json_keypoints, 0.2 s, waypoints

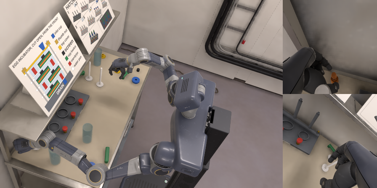R 464 -266 1116, 5 0 -100, 100 -5 5, 25, tips 15 19 125, 15 75 125, 6 43 74, -10 40 66, -21 39 59. L 795 226 908, 32 -38 -87, -80 -60 -3, 19, tips 15 -23 125, 15 -70 126, 6 -44 74, -10 -41 66, -21 -39 60. Base. Camera 184 898 2344, 6 -66 -75, -94 -28 17
{"right": {"points": [457.9, -266.0, 1235.7, 441.4, -264.7, 1114.7, 486.4, -267.1, 1116.9], "thumb": [15.1, 19.0, 124.6], "index": [15.5, 74.8, 124.9], "middle": [5.9, 43.5, 74.3], "ring": [-9.6, 40.4, 65.9], "little": [-21.3, 39.3, 59.4]}, "left": {"points": [756.6, 270.9, 1011.8, 779.6, 213.7, 907.0, 811.1, 237.4, 908.4], "thumb": [15.2, -22.7, 124.8], "index": [14.9, -70.5, 125.5], "middle": [6.2, -43.8, 74.1], "ring": [-10.2, -40.5, 65.8], "little": [-21.4, -39.1, 59.8]}, "base": [0.0, 0.0, 0.000]}

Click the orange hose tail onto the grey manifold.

{"right": {"points": [458.1, -265.8, 1235.8, 441.4, -264.5, 1114.9, 486.7, -266.9, 1117.1], "thumb": [14.9, 19.0, 124.7], "index": [15.5, 74.5, 124.9], "middle": [5.8, 43.7, 73.6], "ring": [-9.7, 40.6, 65.9], "little": [-20.8, 39.5, 58.5]}, "left": {"points": [758.6, 271.5, 995.9, 784.0, 214.9, 891.6, 812.4, 236.7, 892.9], "thumb": [15.3, -28.6, 123.8], "index": [15.4, -64.6, 124.5], "middle": [6.2, -43.9, 74.2], "ring": [-10.2, -40.3, 65.9], "little": [-20.7, -39.2, 59.1]}}
